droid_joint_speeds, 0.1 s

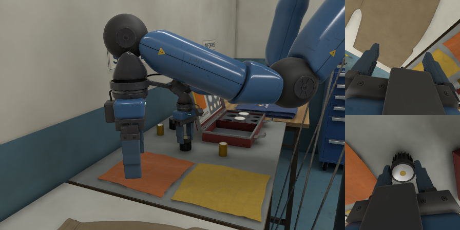R joints 12 3 89 0 -93 35, 448 -294 51, 0 0 -100, -73 -69 0, 49. L joints 5 30 83 0 -114 -5, 600 260 233, 0 0 -100, 0 -100 0, 94. Torso joints 793. Base. Camera 550 738 457, -5 -96 -28, -100 6 -3

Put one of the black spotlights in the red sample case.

[-0.01, -0.09, 0.46, 0.00, -0.36, 0.01, 0.54, 0.00, -0.01, 0.01, 0.00, -0.01, 0.00, 0.00, 0.000, 0.000, 0.000, 0.00]
